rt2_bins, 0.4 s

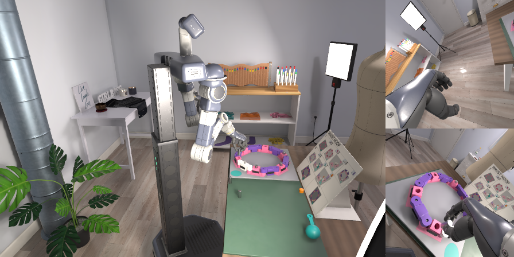R 325 -41 121, 0 -1 -100, 96 -27 1, 9, tips 15 34 124, 24 56 125, 6 60 125, -10 42 56, -22 42 51. L 303 471 211, 0 0 -100, -100 -8 0, 49, tips 15 -15 124, 21 -79 125, 4 -79 125, -12 -79 122, -28 -81 109. Base. Camera -400 -1278 849, 31 87 -38, 94 -35 -4

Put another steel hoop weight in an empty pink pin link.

0 128 133 119 128 128 131 255 128 128 128 128 128 128 128 128 128 128 128 128 128 128 128 128 128 128 128 128 128 125 128 128 128 128 128 128 128 128 128 128 128 128 128 128 128 128 128 128
